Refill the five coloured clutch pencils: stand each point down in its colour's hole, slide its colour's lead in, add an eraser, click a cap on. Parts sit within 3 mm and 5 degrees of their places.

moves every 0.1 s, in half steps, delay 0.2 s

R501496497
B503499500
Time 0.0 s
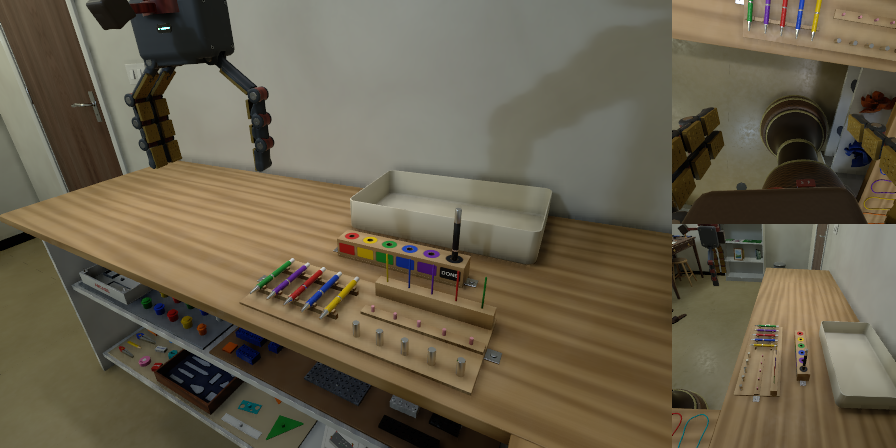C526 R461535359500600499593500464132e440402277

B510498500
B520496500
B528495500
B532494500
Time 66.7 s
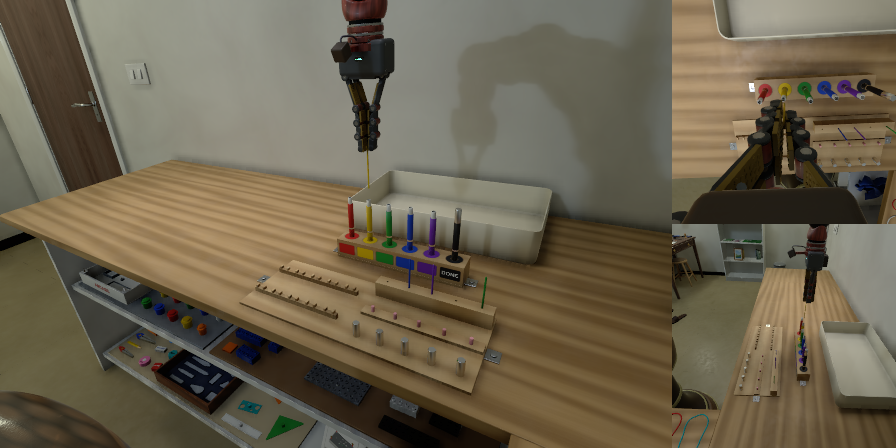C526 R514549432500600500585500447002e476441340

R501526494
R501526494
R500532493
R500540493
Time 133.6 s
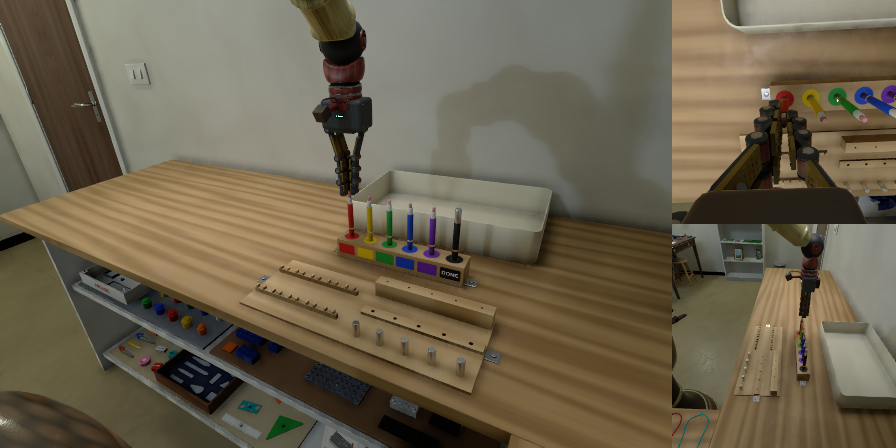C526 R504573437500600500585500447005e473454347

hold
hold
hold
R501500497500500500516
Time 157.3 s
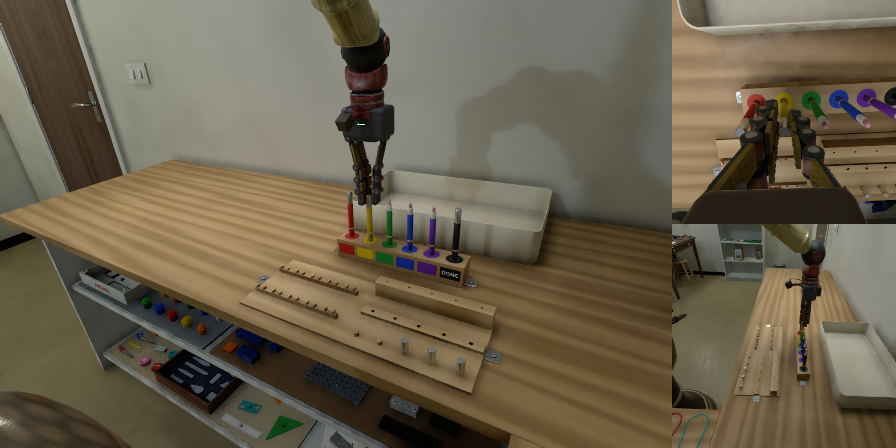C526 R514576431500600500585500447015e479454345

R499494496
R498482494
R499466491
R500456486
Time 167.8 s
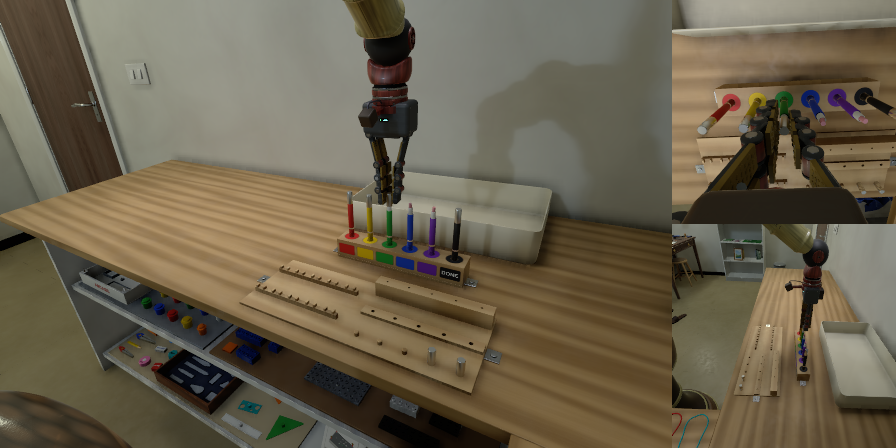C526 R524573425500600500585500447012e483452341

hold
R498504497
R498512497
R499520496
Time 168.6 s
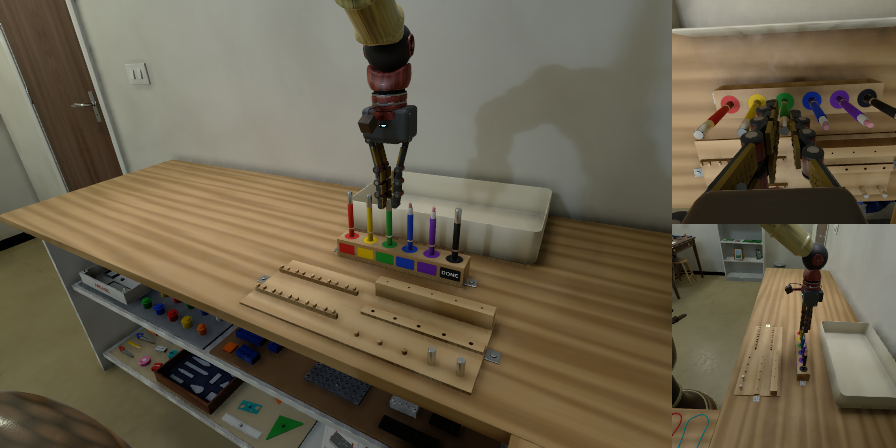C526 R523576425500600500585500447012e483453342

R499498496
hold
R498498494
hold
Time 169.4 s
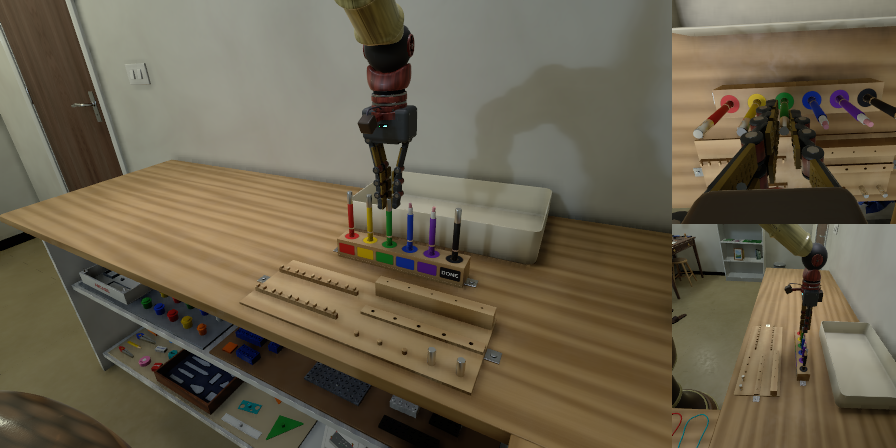C526 R523576425500600500585500447012e483453342

hold
hold
hold
hold
R501494497
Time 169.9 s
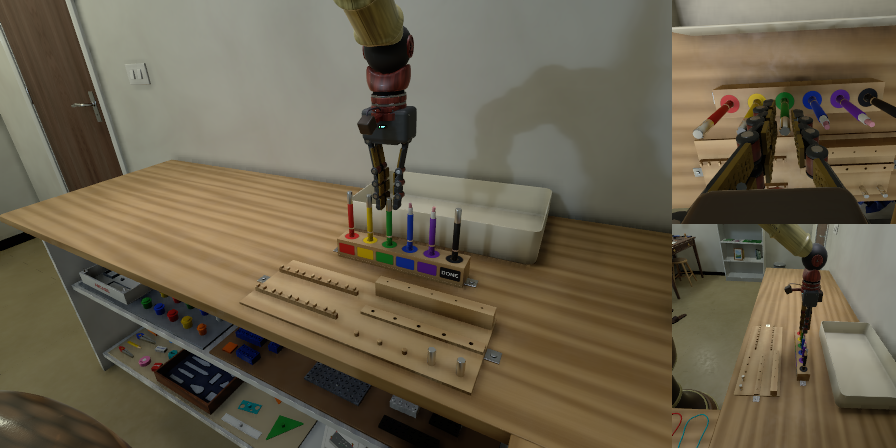C526 R523576425500600500585500447021e483453342

R501492497
R498480494
R497464492
R497456485
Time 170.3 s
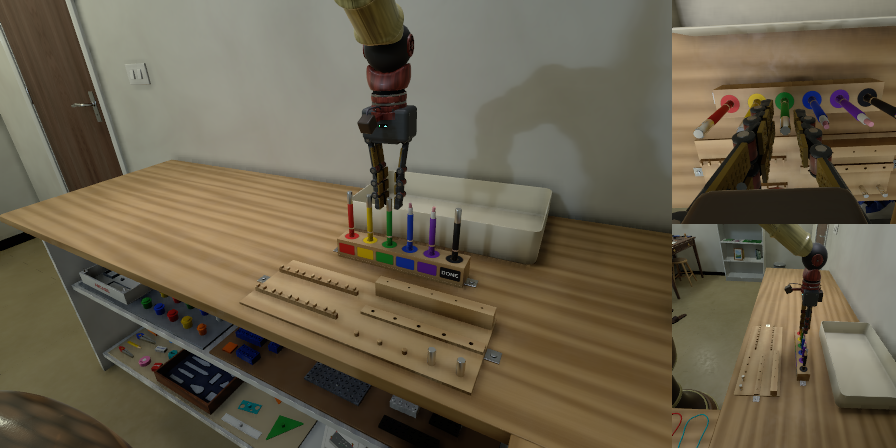C526 R523576425500600500585500447023e483453342

R499460474
R504476446
R510492420
R513512396
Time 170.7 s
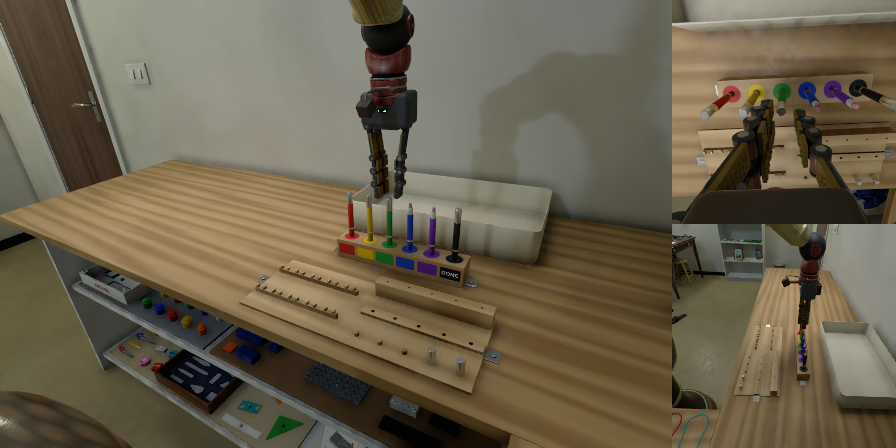C526 R523568421501600501585500447023e482447338

R513526386
R512538384
R511542386498500501500
R509544387
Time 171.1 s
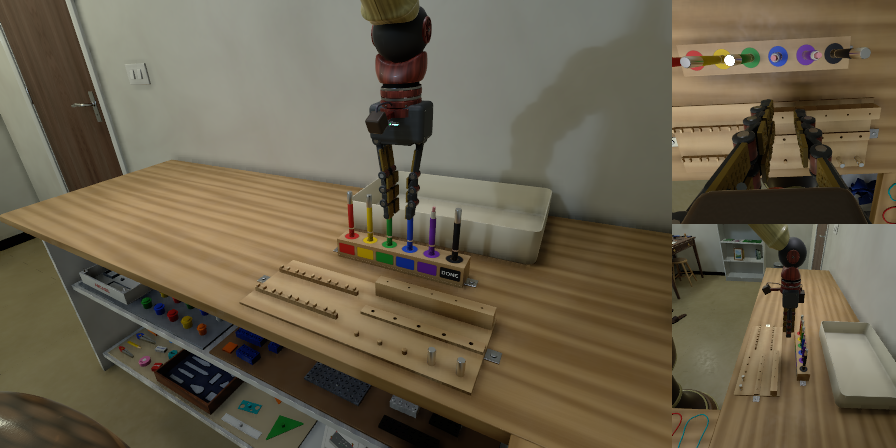C526 R525571402500600501585500447023e483437328

R507544388
R509544387
R507544388
R507542398
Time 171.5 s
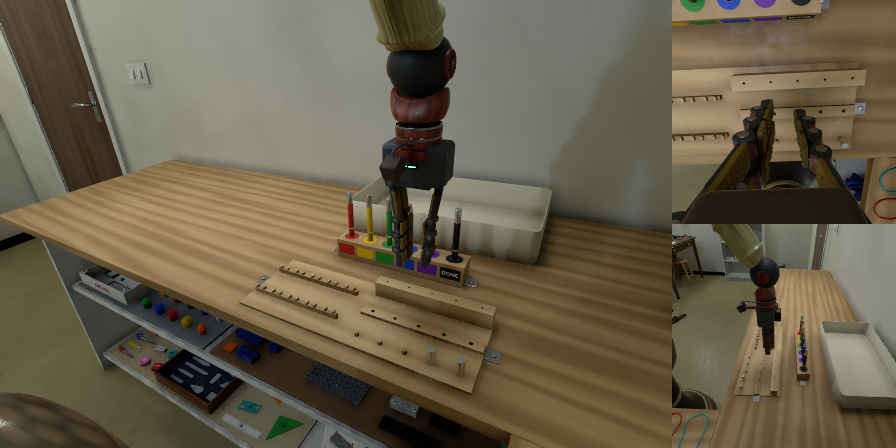C526 R527582376500600501585501447023e487433319

R506538413
R504534436
R502532457
R501532480
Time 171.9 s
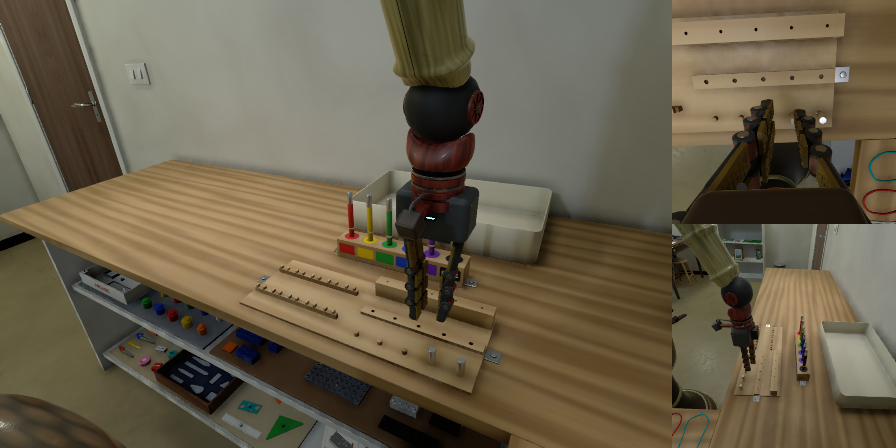C526 R529591356499600501585501447023e491433312

R497536492
R497534499
R497532499
R498528501
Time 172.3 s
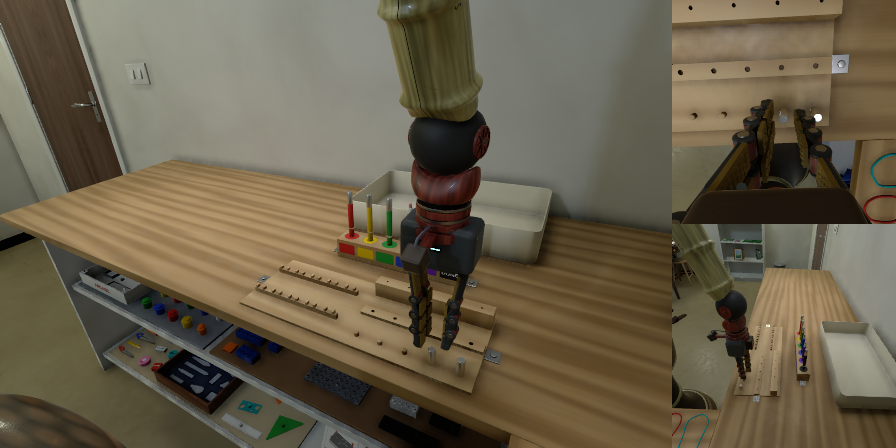C526 R529599352499600500585501447023e495437313

R497524499
R499512498
R498502497
hold
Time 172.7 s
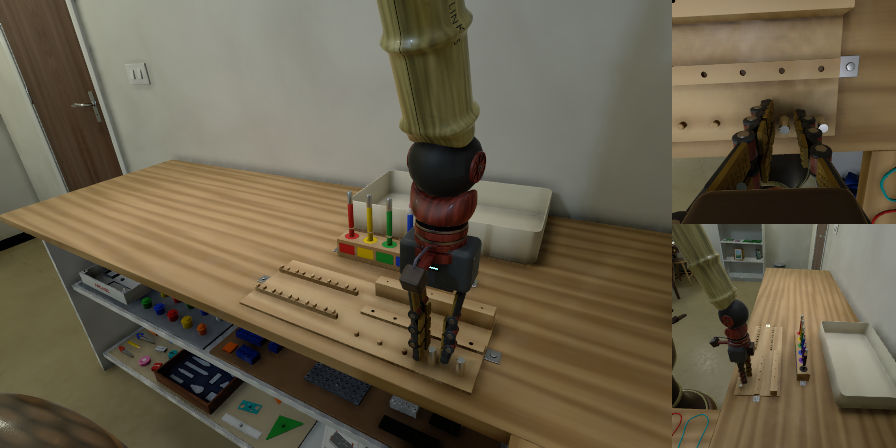C526 R530605352500600500585500447023e497442315

hold
R497498499500500500478
hold
hold
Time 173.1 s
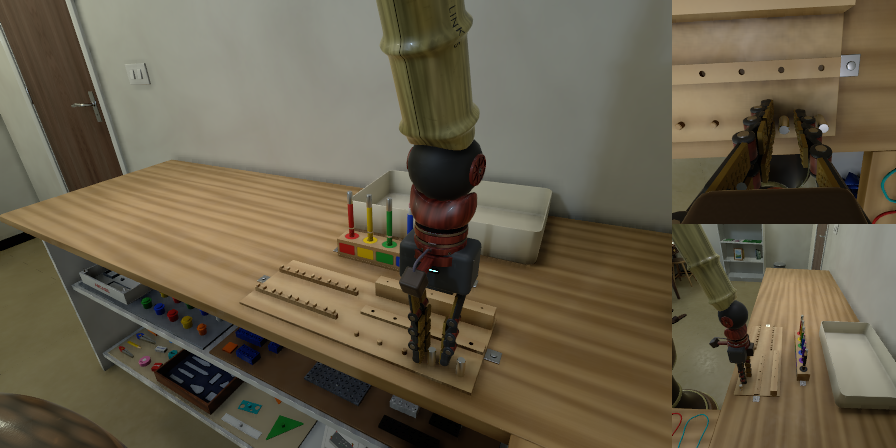C526 R529605352500600500585500447023e497443315

hold
hold
R499496498
hold
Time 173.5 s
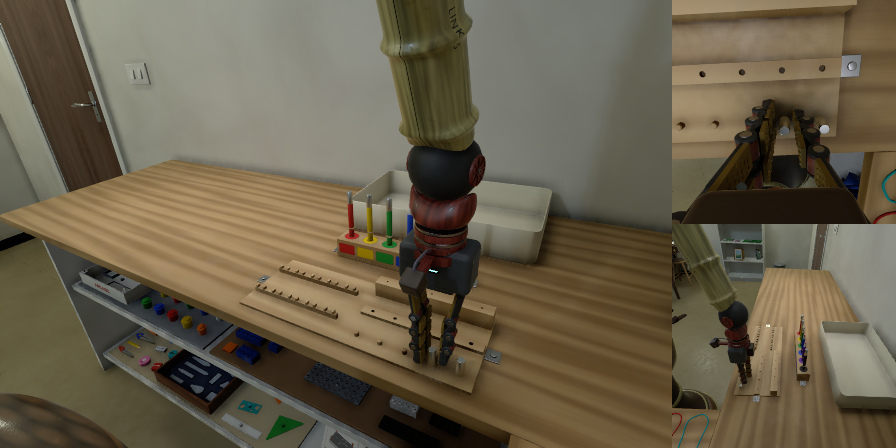C526 R529606352500600500585500447016e497443316

hold
R499494498
R499478498
R497460499
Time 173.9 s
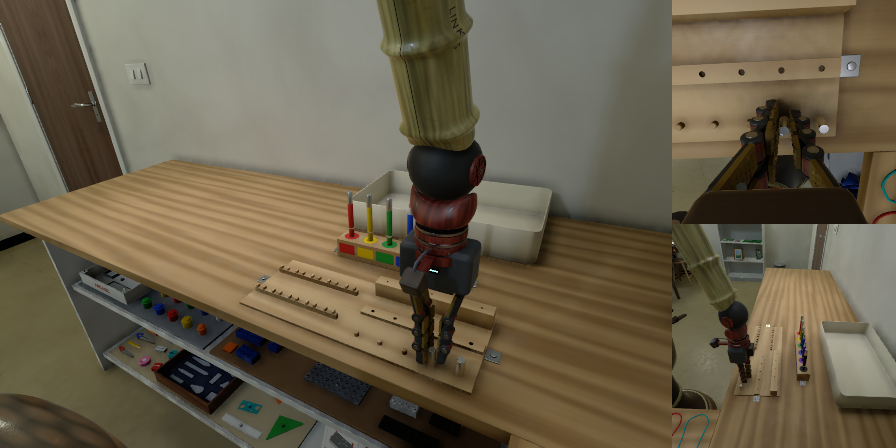C526 R530606352500600500585500447012e497443316

R497432499
R498414504
R499404527
R500410553
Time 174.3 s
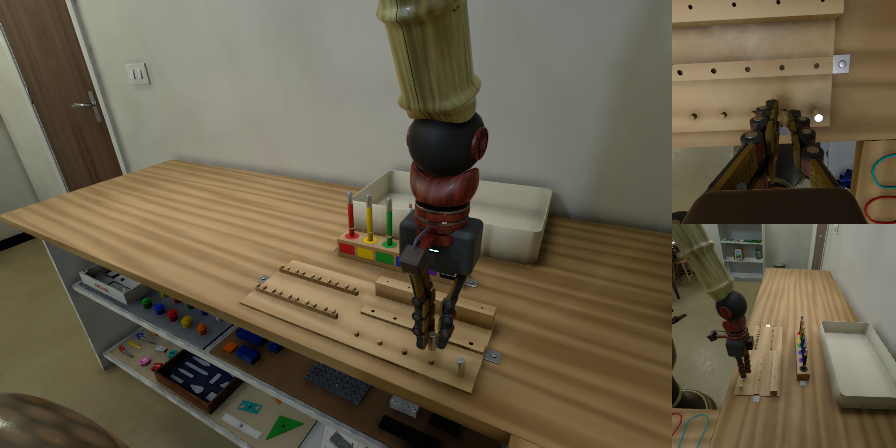C526 R529598352500600500585500447012e495437313

R504422583
R505434601
R506442610
R504446611
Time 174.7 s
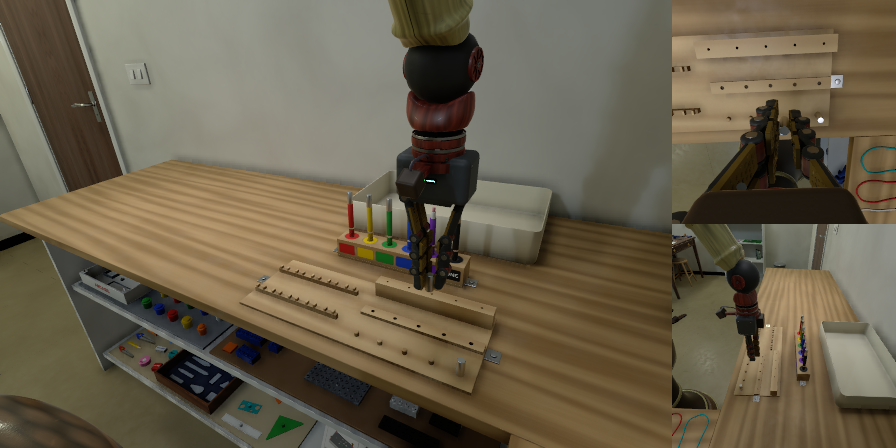C526 R530579365500600500585500447012e488429311

R503448610
R505452609
R504462611
R504472611
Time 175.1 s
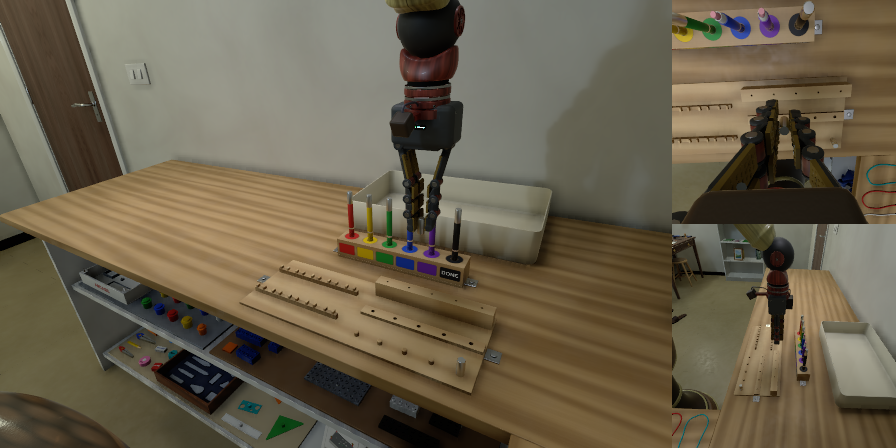C526 R532568389500600499585500447012e486431320

R505486599
R504492583
R503496557
R501496536
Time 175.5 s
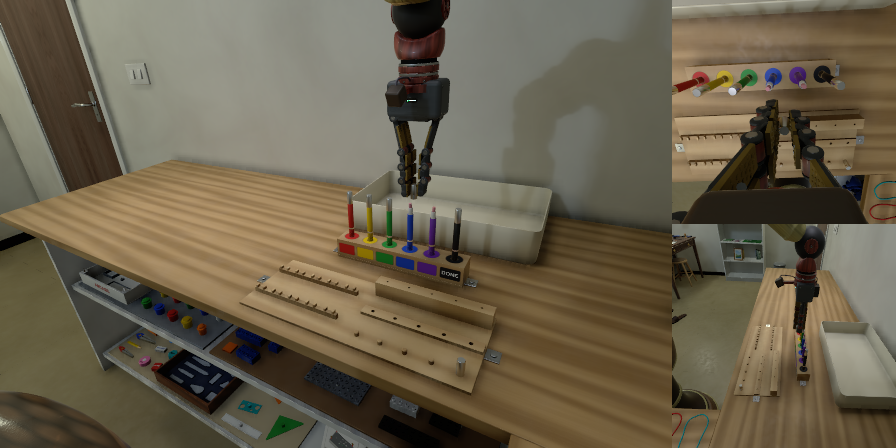C526 R533564409500600499585500447012e487441331

R499498516
R499496503502500499500
hold
hold
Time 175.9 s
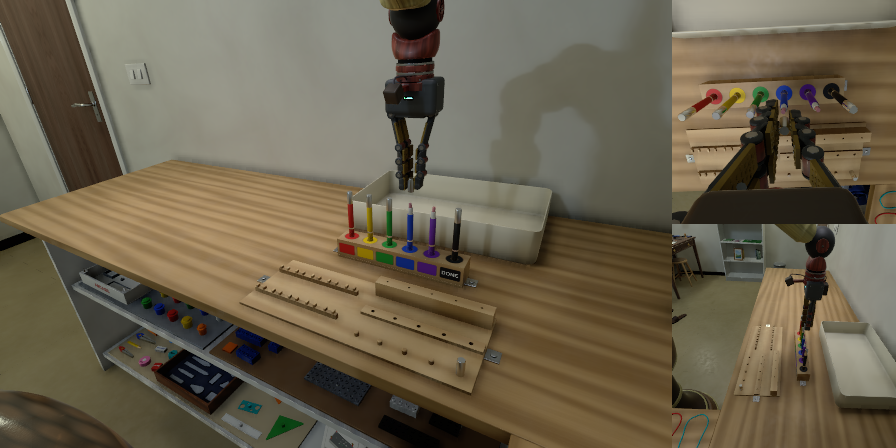C526 R533564419500600500585500447012e487446336

hold
hold
R497510499
R497524499
R497530499
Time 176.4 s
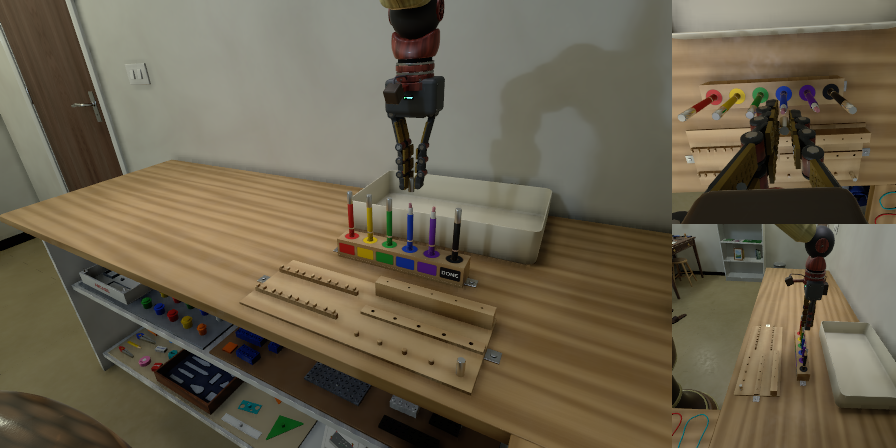C526 R533564419500600500585500447012e487446336

R499522498
R499516498
R499512496
R499510496
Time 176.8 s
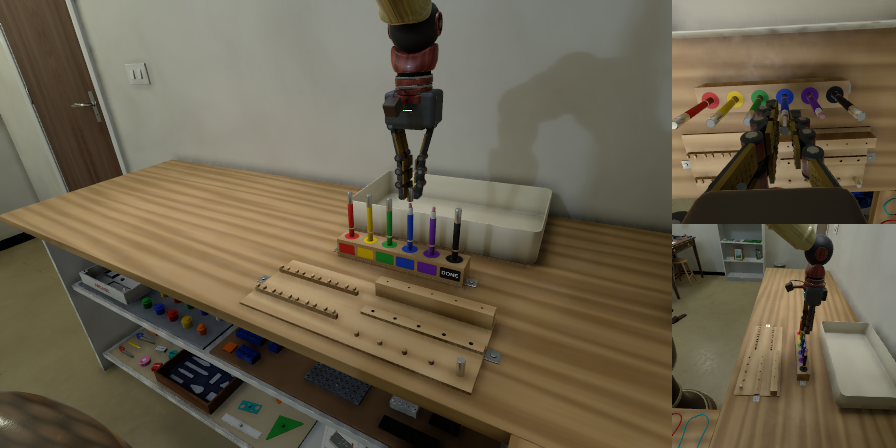C526 R533570419500600500585500447012e488449337

R499506498
R499504498
R499504498
hold
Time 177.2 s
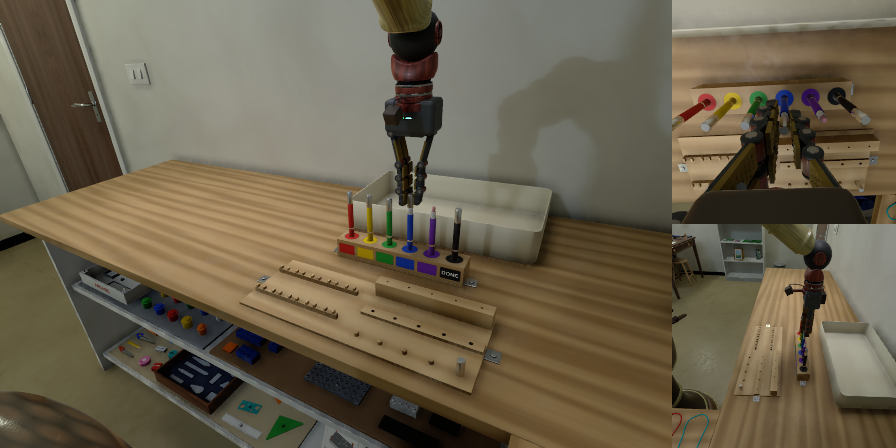C526 R533572419500600500585500447012e488451338

hold
R499496496
R499490496
hold
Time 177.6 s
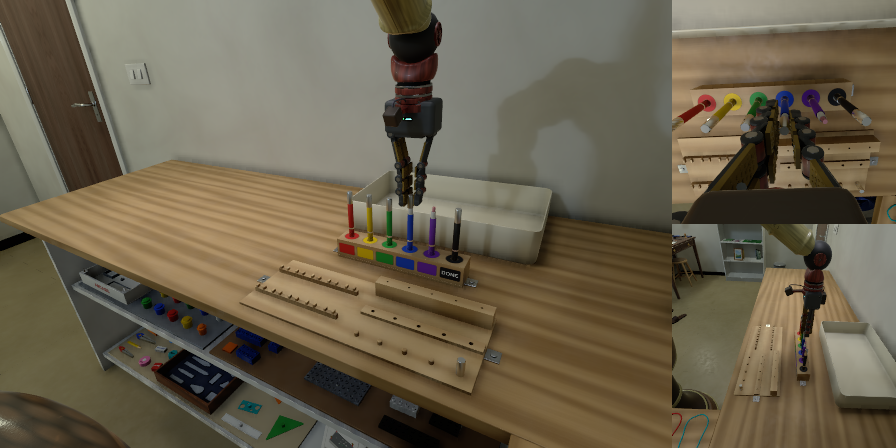C526 R533573419500600500585500447012e488451338

R499496498
R498500497
R499502498
R501502497
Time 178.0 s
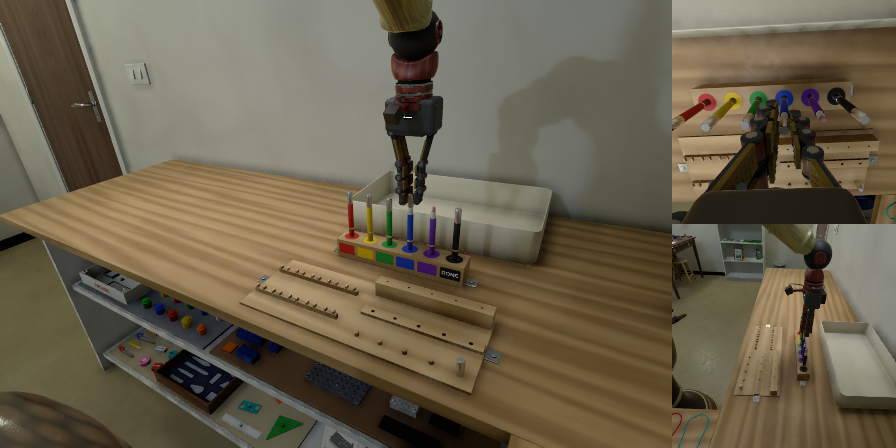C526 R533572419500600500585500447012e488451338

R501502497
hold
hold
hold
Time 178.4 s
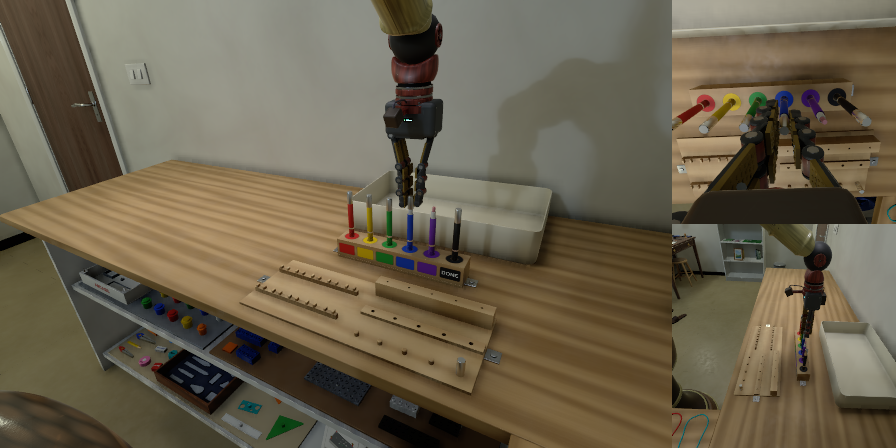C526 R533573419500600500585500447012e488451338

R498504497
R498512497
R498520497
R499520498
hold
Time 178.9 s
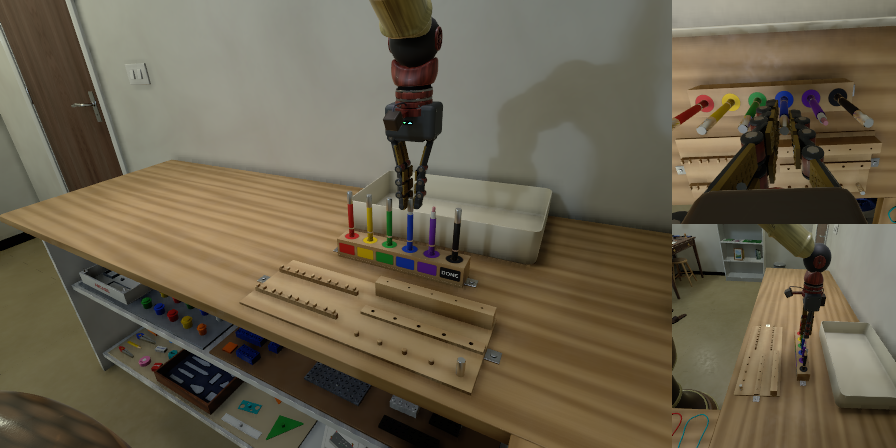C526 R533575419500600500585500447012e488452338

hold
R498504494
R498498494
hold
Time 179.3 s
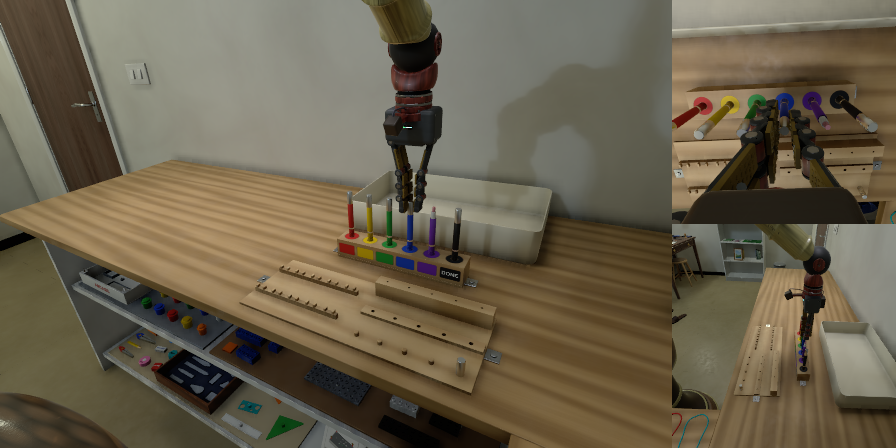C526 R533576419500600500585500447012e489453339

hold
R499498496500500500511
hold
R498498497
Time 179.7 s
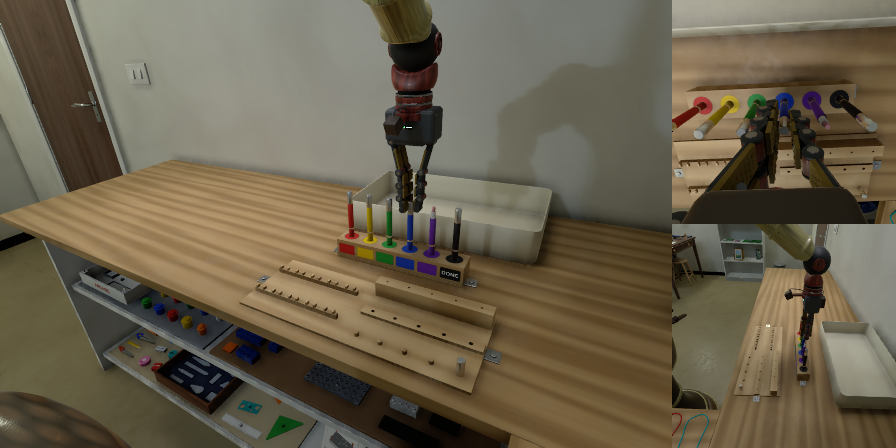C526 R533576419500600500585500447012e488453339

hold
hold
hold
R499484496
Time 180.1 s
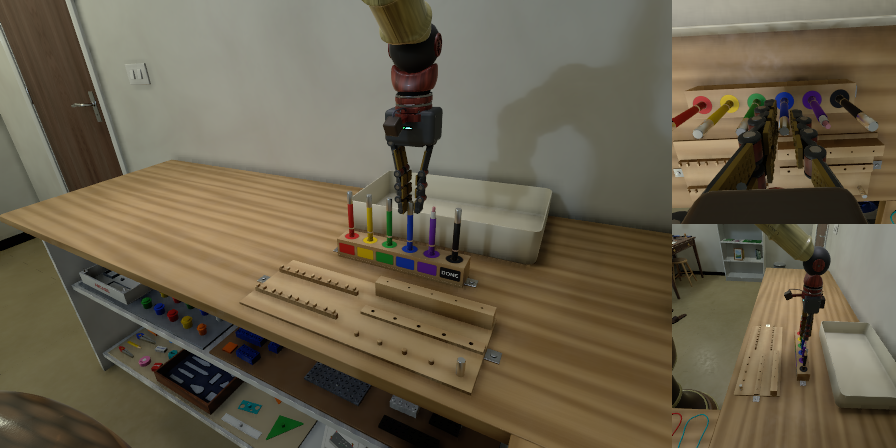C526 R533576419500600500585500447018e488453339

R498470494
R498458490
R495458482
R500468461
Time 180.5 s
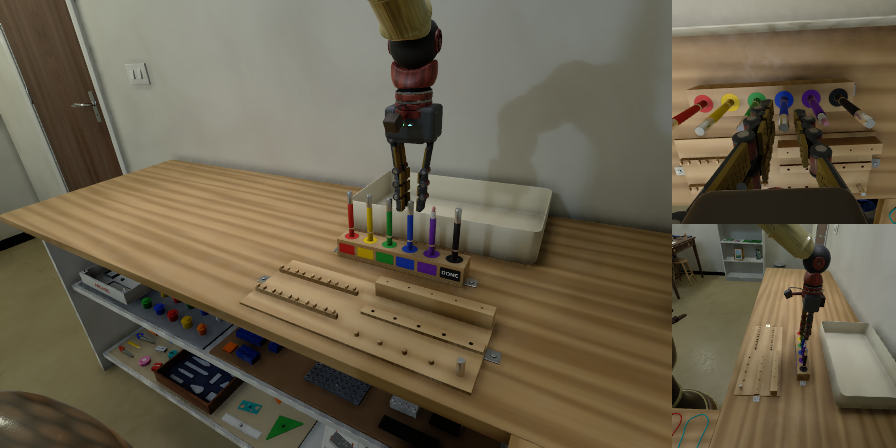C526 R533574418500600500585500447023e488451338

R506484435
R511502407
R511520390
R509532384
